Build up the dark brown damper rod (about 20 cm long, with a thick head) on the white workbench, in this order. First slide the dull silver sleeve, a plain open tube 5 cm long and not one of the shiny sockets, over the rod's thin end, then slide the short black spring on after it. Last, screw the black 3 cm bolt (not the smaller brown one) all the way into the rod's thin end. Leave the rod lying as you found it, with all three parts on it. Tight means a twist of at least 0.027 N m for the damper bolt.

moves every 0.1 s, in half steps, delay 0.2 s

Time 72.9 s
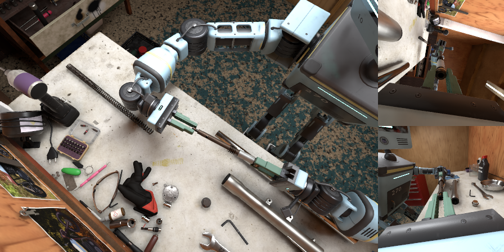C568 R511654309588502453453503412012e511652395 L554655286412496547504400498025e674663234

R500500500595502449500
R501500502597502448500e501478502
R501500502597502448500
R502498499595502449500
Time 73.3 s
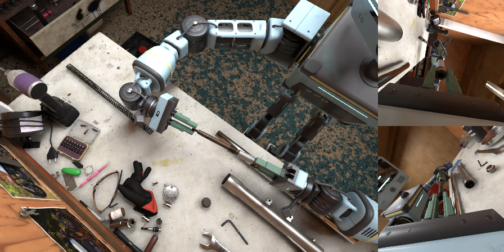C568 R511654309588503453468576444012e511648395 L554655286412495547504400498025e674663234

R502500499597502448500
R500500500595502449500
R500500500595502449500e501480496
R500498500597502448500
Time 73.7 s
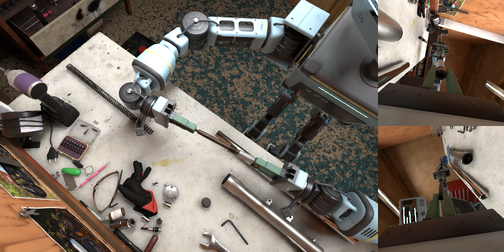C568 R511654309588503453503599512012e511645395 L554655286412495547504400498025e674664234

R502498499597502448500
R500500500595504449500
R500500500595504449500e501480496 Le502504499
R500500500596502446500
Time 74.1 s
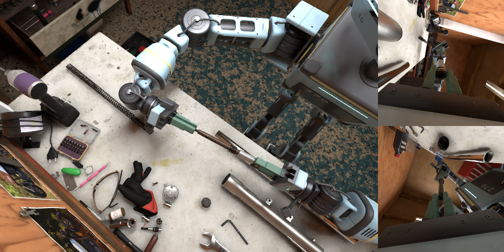C568 R511654309588503453537558573012e511641395 L554655286412495547504400498025e674664234

R502500499596502446500
R502500499595502449500e502480493 Le501508502
R500500500595502449500
R502500499595502449500
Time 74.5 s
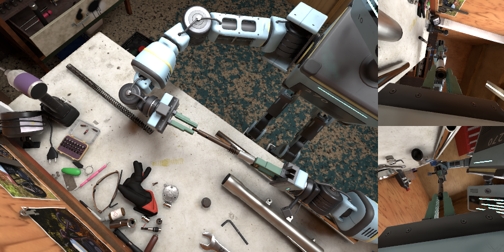C568 R511654309588502453547478586012e511638394 L554655286412496547504400498025e674663234

R502500499597502448500e504480492
R500500500597502448500
R502500499593502449500
R501500502562500465500
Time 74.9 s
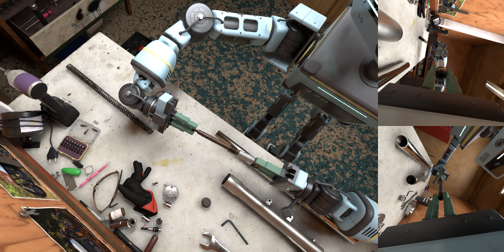C568 R511654309588503453526413543012e512633392 L554655286412496547504400498025e674664234

R501498502525500486500
hold
hold
R502500499497500499513
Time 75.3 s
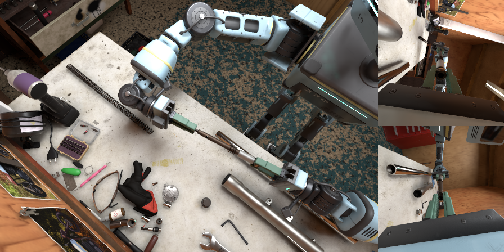C568 R511654309588503453507400506012e512631391 L554655286412495547504400498025e674664234

hold
R500500500500500500500
hold
R500500500496500501500
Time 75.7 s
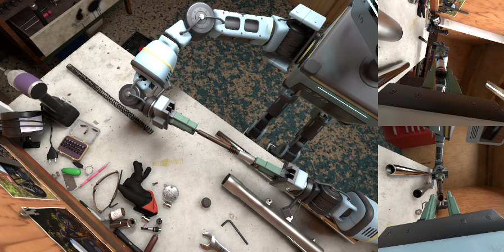C568 R511654309588502453506400507025e512631391 L554655286412496547504400498025e674664234

R500500500468498517500e502500499
R500500500429498540500
R500500500409498550500
R500500500405498551500
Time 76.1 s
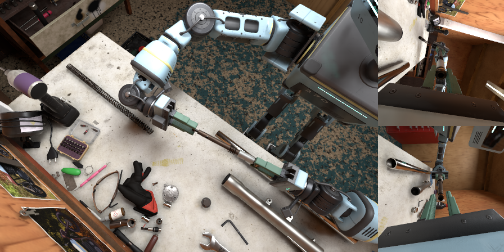C568 R511654309588502453516404525025e512631391 L554655286412496547504400498025e674664234

R500500500405498551500e498514507
R500500500403498552500
R500500500403498552500
R498500501405498551500
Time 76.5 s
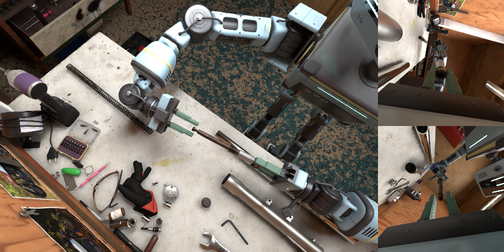C568 R511654309588502453543457579025e511635393 L554655286412496547504400498025e674664234

R500500500406498553500e500510506
R500500500405498551500
R501498502403496552500
R501502502403498552500
